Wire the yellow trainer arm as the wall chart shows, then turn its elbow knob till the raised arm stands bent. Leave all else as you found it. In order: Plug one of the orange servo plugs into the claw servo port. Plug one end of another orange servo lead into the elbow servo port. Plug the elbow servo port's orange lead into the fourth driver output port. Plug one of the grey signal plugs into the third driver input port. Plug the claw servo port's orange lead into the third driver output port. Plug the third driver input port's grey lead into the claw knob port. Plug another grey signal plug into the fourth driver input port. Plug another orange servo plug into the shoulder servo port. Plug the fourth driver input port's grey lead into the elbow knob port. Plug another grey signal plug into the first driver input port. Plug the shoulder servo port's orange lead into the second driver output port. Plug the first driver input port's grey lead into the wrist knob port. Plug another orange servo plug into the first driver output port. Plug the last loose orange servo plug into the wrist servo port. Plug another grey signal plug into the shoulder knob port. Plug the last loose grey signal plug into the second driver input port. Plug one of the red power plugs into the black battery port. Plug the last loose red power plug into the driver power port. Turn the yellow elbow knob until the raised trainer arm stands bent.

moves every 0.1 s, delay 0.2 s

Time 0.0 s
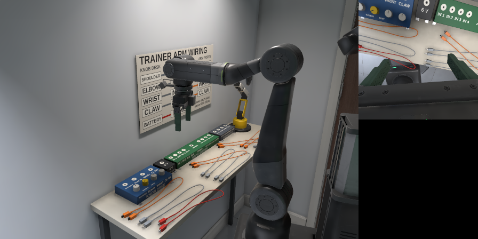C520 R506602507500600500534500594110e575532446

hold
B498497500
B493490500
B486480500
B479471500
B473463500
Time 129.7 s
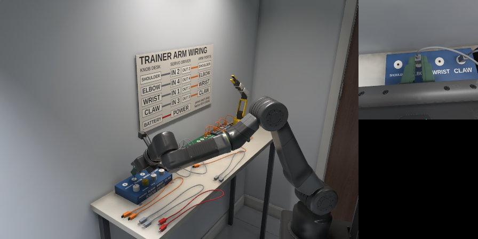C520 R458645492444571543561500579011e577578473

R502505500
R501509500
R501511500500500499500
R501511500500500499500
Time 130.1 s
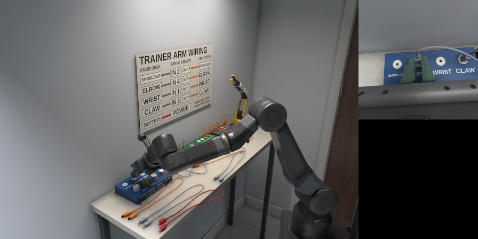C520 R457648492444571543561500579011e577578472

R501510501
hold
R501502501
R501499501
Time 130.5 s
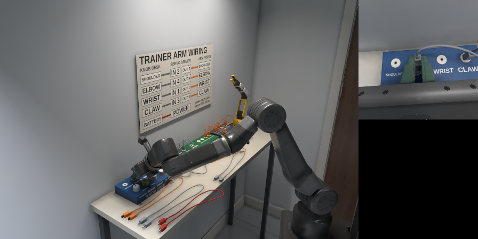C520 R457650492444570544561499579011e576579472

hold
hold
R501498500500500500515
R501498500500500500506
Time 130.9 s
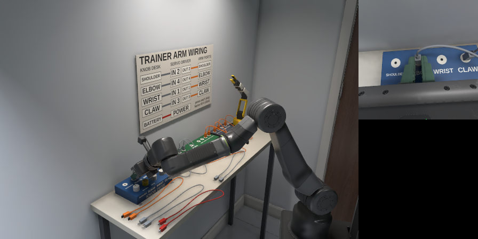C520 R457650492444571543561499579011e576579472

hold
hold
hold
hold
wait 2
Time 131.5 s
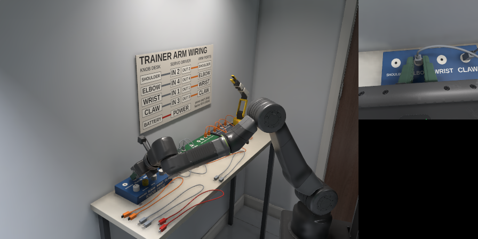C520 R457650492445571543561499579017e576579472

R505495498
R510489495499501500500
R516482492497503500500
R521477491494504499500
R524476492490507498500
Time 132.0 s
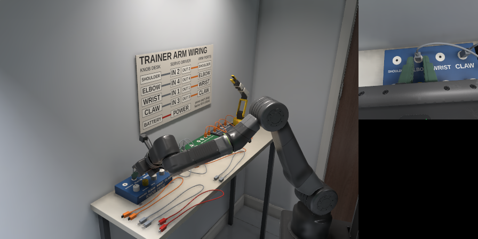C520 R459648490445571543561500579017e578577472

R525476495487509498500
R525478497485510498500
R527481498485511498500
R529488500485511497500
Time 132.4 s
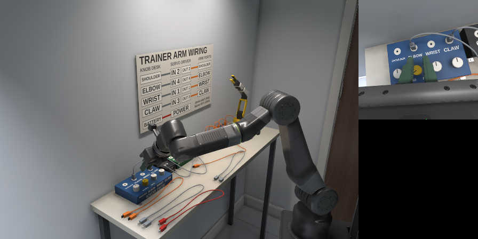C520 R470637487451579537570511571017e586572473

R531494503485511497500
R532498506485511498500
R533501507485510498500
R533503507485510497500
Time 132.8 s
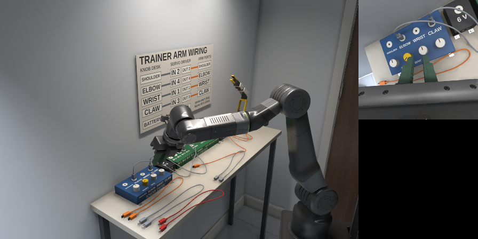C520 R482633487459588525581522554017e595568476

R533503507485511497500
R533503507485511497500
R534502507485510498500
R533502507485510498500
